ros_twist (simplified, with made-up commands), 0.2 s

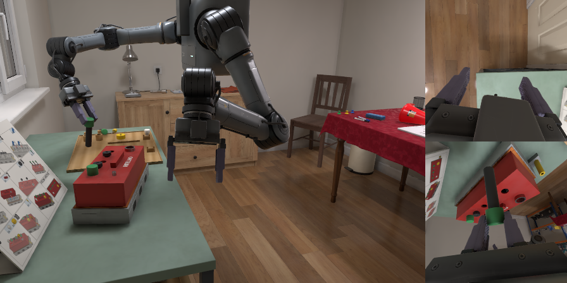R 458 42 241, -38 51 -78, -80 -60 0, 30. L 221 595 227, 16 41 -90, 98 -19 9, 94. Base. Camera 380 1214 511, -29 -91 -31, -95 30 1

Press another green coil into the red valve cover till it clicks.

right_twist: {linear: {x: -0.064, y: 0.238, z: 0.069}, angular: {x: 0.45, y: 0.28, z: -0.48}}
right_gripper: {position: 0.000}
left_twist: {linear: {x: 0.000, y: 0.000, z: 0.000}, angular: {x: 0.00, y: 0.00, z: 0.00}}
left_gripper: {position: 0.094}
cmd_vel: {linear: {x: 0.000, y: 0.000}, angular: {z: 0.00}}
